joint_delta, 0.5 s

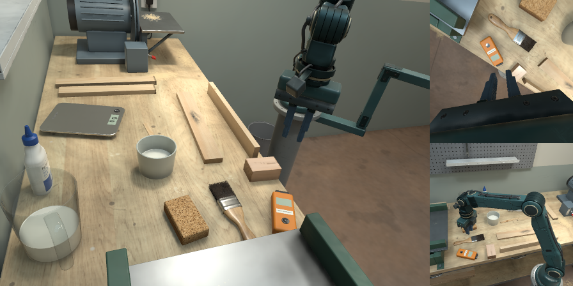R joints -7 25 86 0 69 3, 480 57 227, 0 0 -100, 6 -100 0, 20. Camera 1043 102 554, -76 -29 -58, -44 89 12

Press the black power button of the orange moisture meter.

R467618505500377471480
